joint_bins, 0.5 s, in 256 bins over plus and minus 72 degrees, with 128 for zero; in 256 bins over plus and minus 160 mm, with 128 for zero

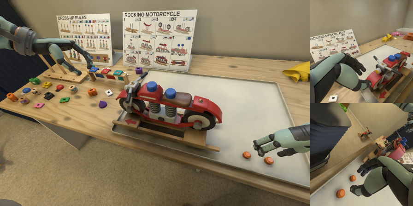R joints 73 83 -53 118 140 -73 -32, 452 -190 73, 0 1 -100, -13 99 1, 34, tips 13 16 104, 20 62 106, 5 63 105. L joints 123 118 -94 106 164 -71 25, 472 342 265, -17 -62 -77, -97 26 0, 23, tips 13 -22 105, 18 -57 106, 3 -58 105. Torso joints 113. Base. Head 19 31. Camera 241 30 449, 61 28 -74, 31 -94 -10

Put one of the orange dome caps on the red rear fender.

124 131 128 124 132 126 120 108 128 128 128 128 128 128 128 128 128 128 128 128 128 128 128 128 75 128 128 128 128 128 128 128 128 128 128 128 128 128 128 128
